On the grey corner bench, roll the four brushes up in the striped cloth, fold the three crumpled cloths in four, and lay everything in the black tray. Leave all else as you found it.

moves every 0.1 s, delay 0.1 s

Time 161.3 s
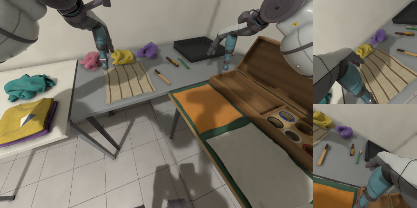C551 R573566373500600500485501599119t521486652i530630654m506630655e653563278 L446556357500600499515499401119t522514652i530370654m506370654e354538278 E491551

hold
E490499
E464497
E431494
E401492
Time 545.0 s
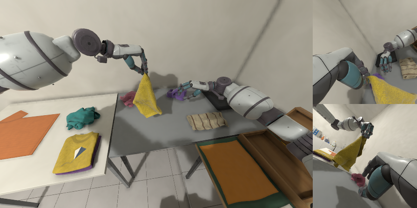C542 R543612394433574508426433509036t522530653i530586655m506587655e639592288 L480560378536590524424544453000t522451653i532434656m507445651e356545281 E490542

R499500504500497499500 L497499496498519502500e510511511
R499500504 L497498495499518502500
R499500503500498500500 L497498495499518503500
R499499503500498500500 L497499495499518503500
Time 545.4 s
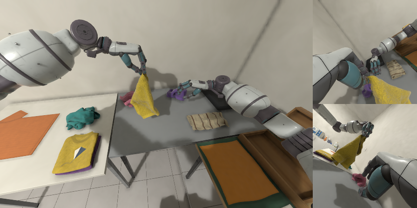C542 R543612396434575506426434507036t522530653i530586655m506587655e636592290 L479559375539591513413541474000t522451653i532434656m507445651e359550285 E490542

R499500504500498500500 L497499495500518503500
R498501504500498500500 L498500495500519503500
R497500504500498500500 L498499496499519503500e518498517
R497500503500498500500 L498499496499518503500e518495517
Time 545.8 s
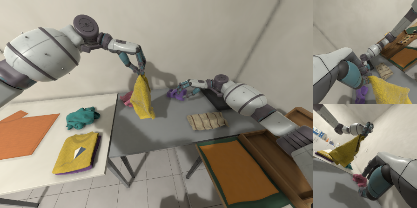C542 R542612397434575504426433505036t522530653i530586655m506587655e634593293 L478558372538592503408538499000t521451653i532434656m507445651e366553291 E490542

R497500503500498500500 L498499495499518503500e519495517
R497500503500498500500 L499500495500518504500
R497500503500498500500 L499500496500518504500
R497500503500498500500 L499500496499516503500
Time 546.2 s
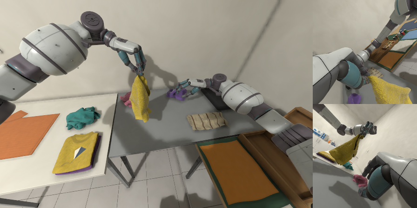C542 R541612399433575502426433502036t522530653i530586655m506587655e631593296 L477558370534594494409534523000t521451653i532435656m507445651e373551297 E490542

R498500503500498500500 L500500497499513503500
L500500498500510503500
R499500501500499500500 L500500498500507502500
L500500498500504501500
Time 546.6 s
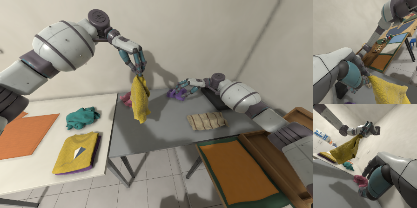C542 R540612400433574500426433501036t522530653i530586655m506587655e629593298 L476558369529595488414532539000t521451653i532435656m507445651e381550303 E490542

hold
hold
hold
hold
